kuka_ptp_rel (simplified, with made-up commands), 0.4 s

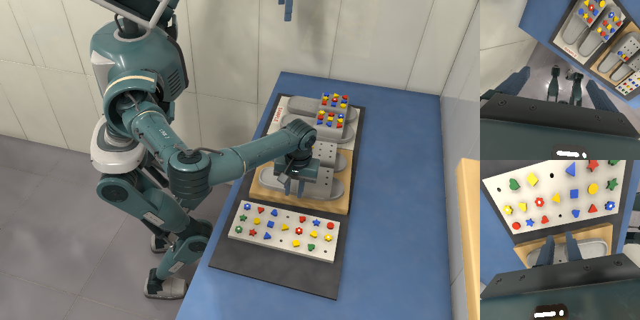R joints 111 67 -117 103 -83 81 -36, 441 -358 107, 0 1 -100, -93 35 0, 23. L joints 141 23 -125 72 -44 97 -143, 485 168 383, 0 0 -100, 0 -100 0, 110. Torso joints 343. Base. Camera 242 -1096 971, 5 71 -70, 100 -9 -1

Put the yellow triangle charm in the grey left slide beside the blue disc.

R: PTP_REL {A1 -3.56, A2 7.78, A3 -1.56, A4 -0.05, A5 -4.24, A6 -3.57, A7 -6.30}
